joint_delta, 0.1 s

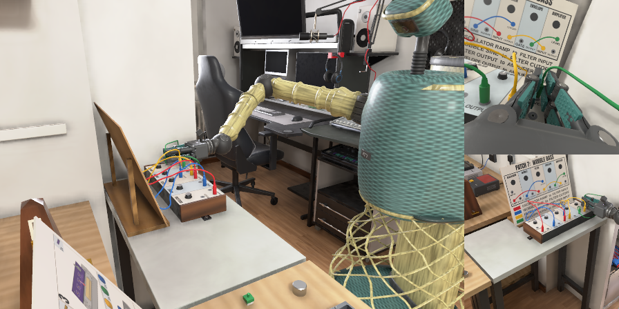R joints 104 51 57 111 -29 39 127, 898 -162 86, 91 41 -2, 41 -91 0, 10. Torso joints 467. Base. Camera 846 1029 471, -15 -94 -31, -99 16 -1

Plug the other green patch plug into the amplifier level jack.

R490498501495491501506490 B500500500
